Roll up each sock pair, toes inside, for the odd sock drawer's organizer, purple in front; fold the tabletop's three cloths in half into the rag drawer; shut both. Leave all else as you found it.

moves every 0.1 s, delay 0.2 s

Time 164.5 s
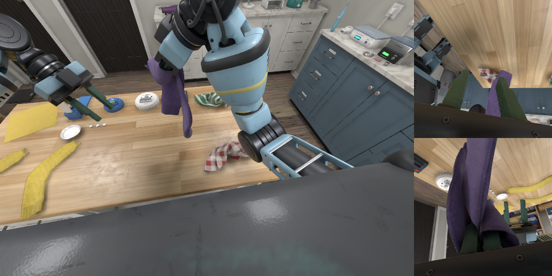C555 R471551335437574523474508404004e536579304 L427578325555582481533500595042e374549264 E490555

hold
hold
hold
hold
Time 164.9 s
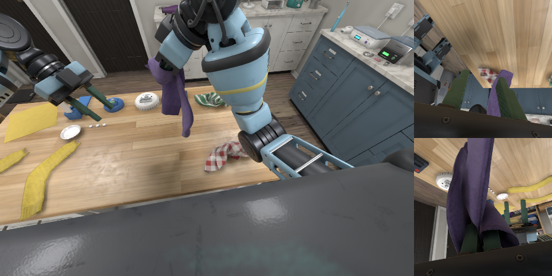C555 R471551335437574523475508404004e536579304 L427578325555582481533500595042e374549264 E490555

hold
hold
hold
hold
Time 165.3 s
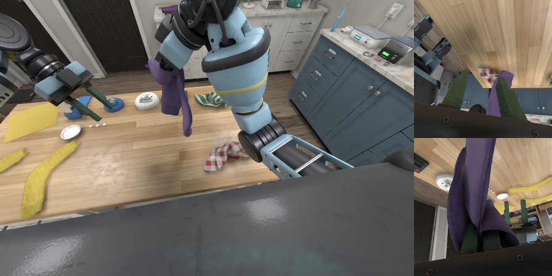C555 R471551335437574523475508404004e536579304 L427578325555582481533500595042e374549264 E490555

hold
hold
hold
hold
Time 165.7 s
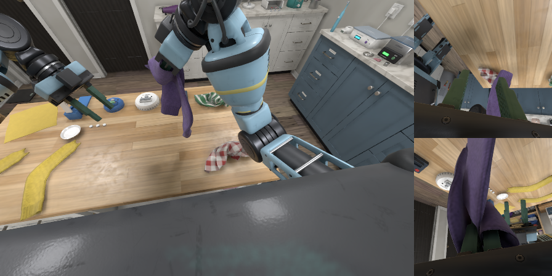C555 R471551335437574523475508404004e536579304 L427578325555582481533500595042e374549264 E490555

hold
hold
hold
hold
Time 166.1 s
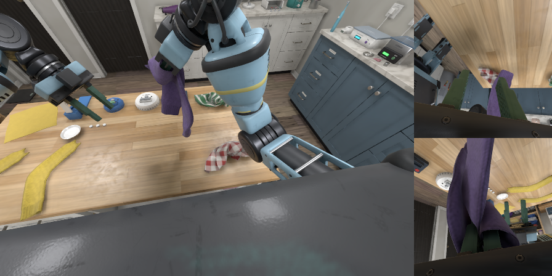C555 R471551335437574523475508404004e536579304 L427578325555582481533500595042e374549264 E490555

hold
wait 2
R500500500501498499500
R500501499502496498500e506496504
R501502499504493496500e513493508
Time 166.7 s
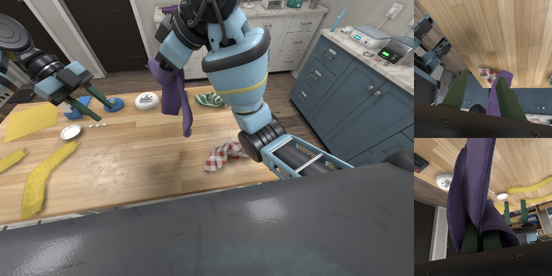C555 R471551335437574523475509404004e536578305 L427578325555582481533500595042e374549264 E490555

R502502500506490494500e517490511
R503502500507488493500e519487512
R502502499507487493500e520486512
R502502499507487493500e519485511
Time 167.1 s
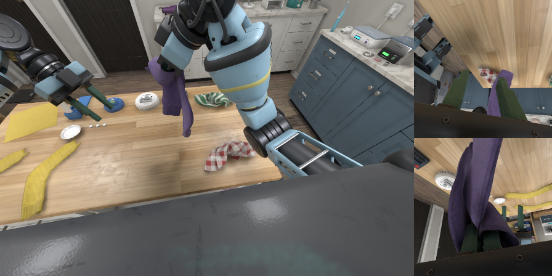C555 R471551335440577521485516402004e541576308 L427578326555582481533500595042e374549264 E490555

R502503500507486493500e518484510
R503502499506487492500e515481509
R503502498504488491500e512478509
R504502498502488489500e508474508
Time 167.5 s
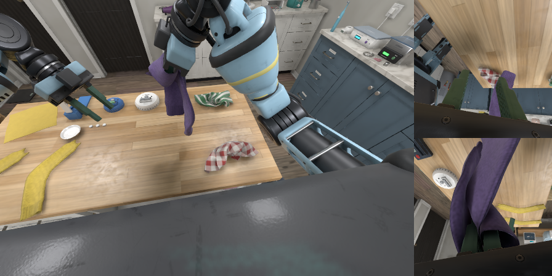C555 R472553334445582518510528404004e551567313 L427578325555582481533500595042e374549264 E490555

R505502498500488487500e505472507
R505500498499489487500e502470506
R505501498499490487500e500472505
R505501498499490487500e498470504
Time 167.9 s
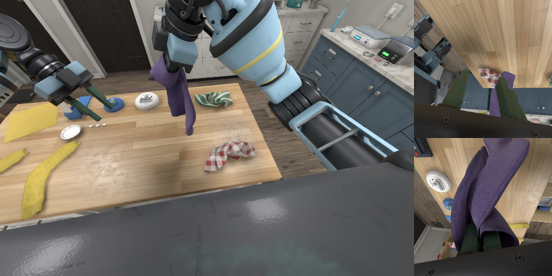C555 R474554333458590511531526409004e553555317 L427578326555582481533500595042e374549264 E490555

R505501498499489487500e497471502
R505500499499489487500e495472500
R505500499499490487500e493473499
R505500499499490487500e492475499
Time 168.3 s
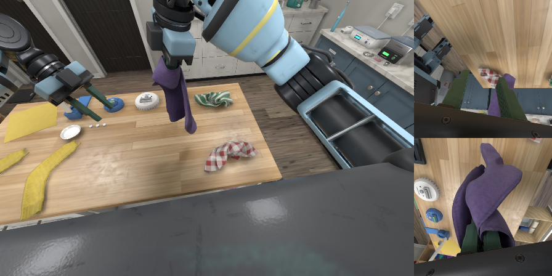C555 R476554332475597505550517415004e552543318 L427578326555582481533500595042e374549264 E490555

R504500498499491488500e492477498
R503500499499493491490e493482498
R502499500500496495500
R502501500500498498500
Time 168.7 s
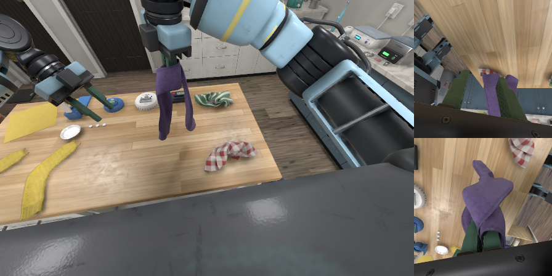C555 R478554332493600501563505423004e549533316 L427578325555582481533500595042e374549263 E490555

hold
hold
hold
hold
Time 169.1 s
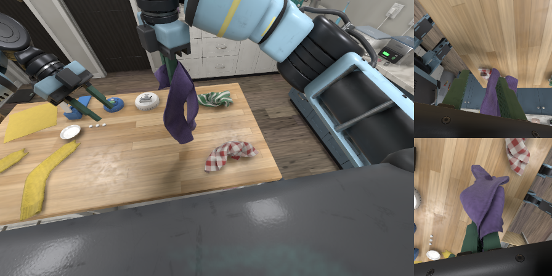C555 R479554332496600501565503424004e549532316 L427578325555582481533500595042e374549263 E490555

hold
hold
hold
hold
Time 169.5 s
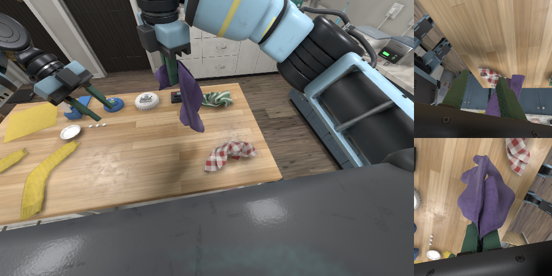C555 R479554332496600501565503424004e549532316 L427578325555582481533500595042e374549263 E490555

hold
hold
hold
hold
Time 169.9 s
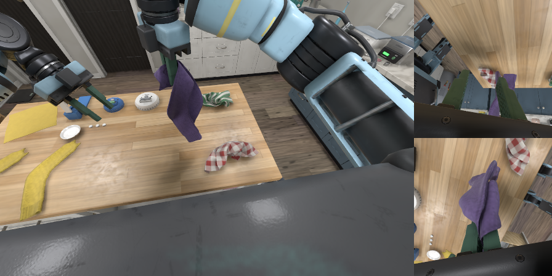C555 R479554332496600501565503424004e549532316 L427578325555582481533500595042e374549263 E490555

hold
hold
hold
hold
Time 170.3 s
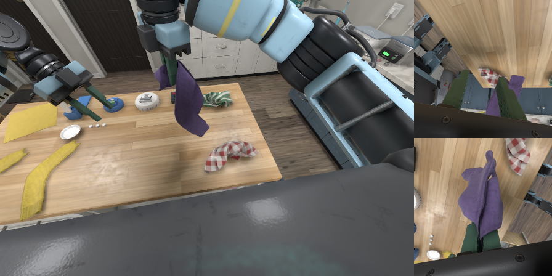C555 R479554332496600501565503424004e549532316 L427578325555582481533500595042e374549263 E490555

hold
hold
hold
hold
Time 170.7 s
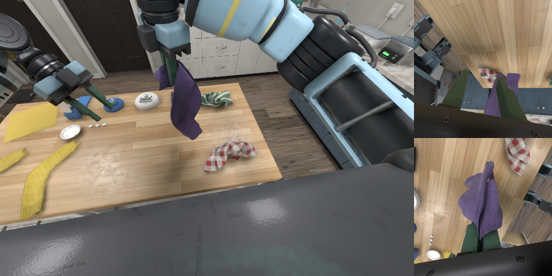C555 R479554332496600501565503424004e549532316 L427578325555582481533500595042e374549263 E490555

hold
hold
hold
hold
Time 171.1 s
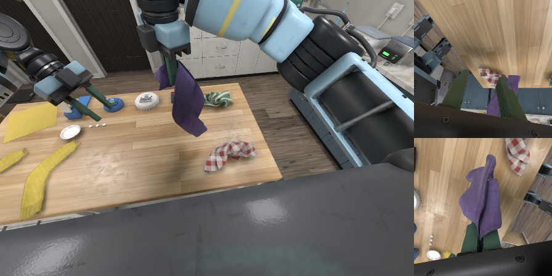C555 R479554332496600501565503424004e549532316 L427578325555582481533500595042e374549263 E490555

hold
hold
hold
hold
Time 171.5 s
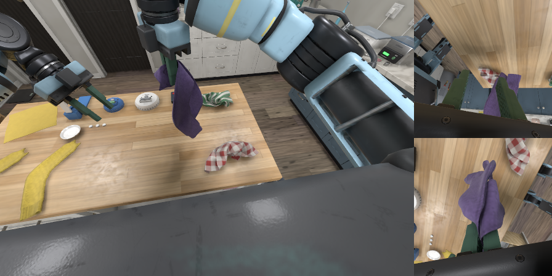C555 R479554332496600501565503424004e549532316 L427578325555582481533500595042e374549263 E490555

hold
hold
hold
hold
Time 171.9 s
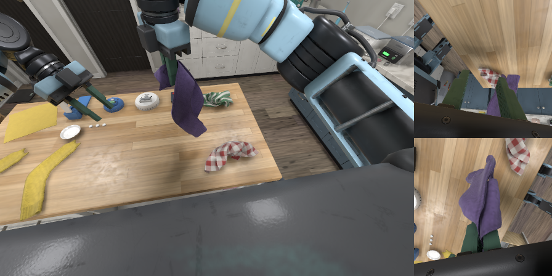C555 R479554332496600501565503424004e549532316 L427578325555582481533500595042e374549263 E490555

hold
hold
hold
hold
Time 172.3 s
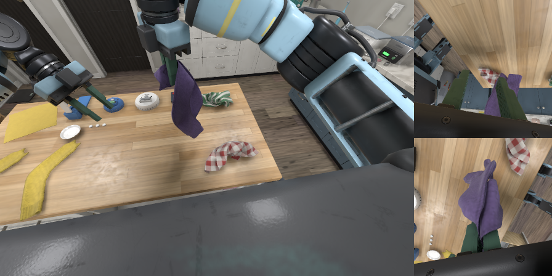C555 R479554332496600501565503424004e549532316 L427578325555582481533500595042e374549263 E490555

hold
hold
hold
hold
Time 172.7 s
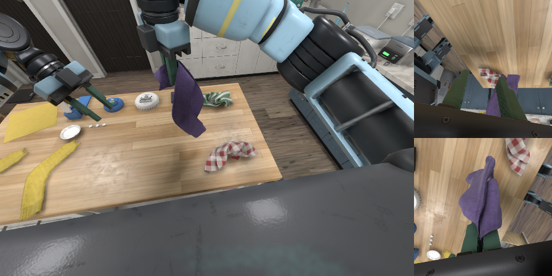C555 R479554332496600501565503424004e549532316 L427578325555582481533500595042e374549263 E490555

hold
hold
hold
hold
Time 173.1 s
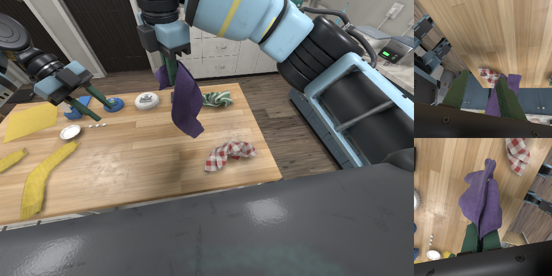C555 R479554332496600501565503424004e549532316 L427578325555582481533500595042e374549263 E490555

hold
R499499500500501501500e505495499
R498498500500503504500e508493500 L500501501
R497497501501505507500e514494501 L501502501500500499500
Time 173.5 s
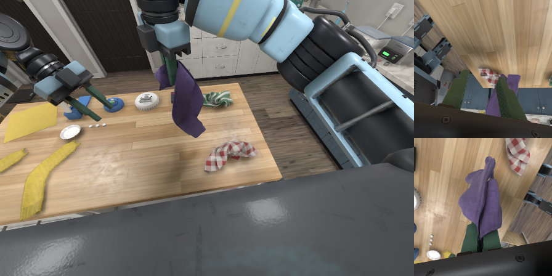C555 R479554332496600501565503424004e549531316 L427578325555582481533500595042e374549263 E490555

R496499501501506510500e518496502 L501503501499499497500
R496497502501507512500e522495502 L500502501499499497500
R496496501500508513500e522495501 L500502501499499496504
R495496501500509513500e521502501 L501505501499499496500
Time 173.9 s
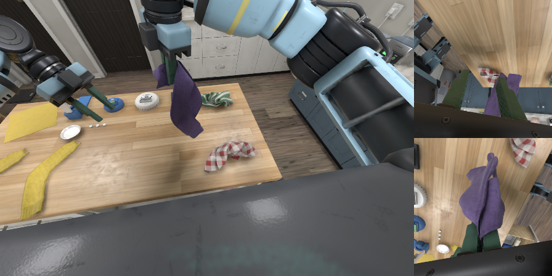C555 R477554332484599503558511419004e556529317 L427579326557580481532500595042e374550264 E490555

R495495502501509513500 L501504503499499495504
R495497502501508513500 L501506503498499494500
R495496502501508514500 L501504503498499494503
R496496502501508513500 L501504502499499494500
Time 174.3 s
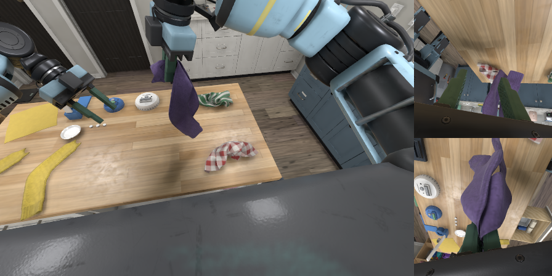C555 R475552333466594507544522413004e564531318 L427581327562576480530499595048e374552264 E490555

R496496502501509513500 L501505502499498494503
R496495502501509513500 L500505502498498494500
R496495502500508513500 L500505503498499494500
R495493503500506514500 L500505503499499494500
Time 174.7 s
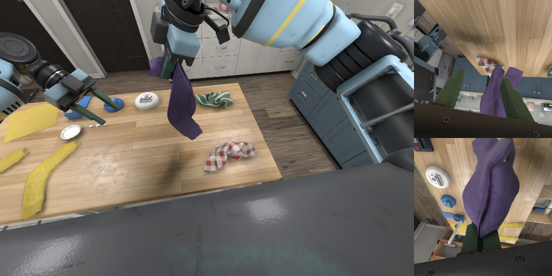C555 R473551333451586512529530409004e569535318 L427582328569570480528499596054e374554263 E490555

R495491502500505514500 L501505502498499494505
R495490501499504515500 L501505502498498495500
R494489501499504515500 L501505502498498494503
R494489502499503515500 L500505503499499494500
